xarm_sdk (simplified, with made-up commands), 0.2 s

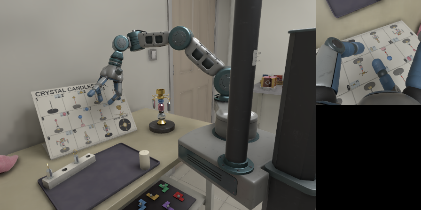R 518 316 216, -2 38 -93, 76 60 23, 28, tips 0 -23 158, 124 0 138, 0 24 157, -124 0 138. Base. Camera -323 558 421, 82 -51 -28, -54 -84 -4
arm.set_servo_cartesian([518.1, 315.6, 215.7, 166.1, -17.6, 132.7])
arm.set_gripper_position(148)
arm.move_thumb(0.0, -23.4, 157.6)
arm.move_index(123.9, 0.0, 138.2)
arm.move_middle(0.0, 23.5, 157.4)
arm.move_ring(-123.7, 0.0, 138.4)
base.move(0.0, 0.0, 0.0)

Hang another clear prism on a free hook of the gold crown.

arm.set_servo_cartesian([489.3, 358.4, 199.7, 165.9, -19.6, 132.7])
arm.set_gripper_position(149)
arm.move_thumb(0.0, -22.7, 157.5)
arm.move_index(123.5, 0.0, 139.0)
arm.move_middle(0.0, 23.6, 157.5)
arm.move_ring(-123.5, 0.0, 138.3)
base.move(0.1, 0.0, 0.0)
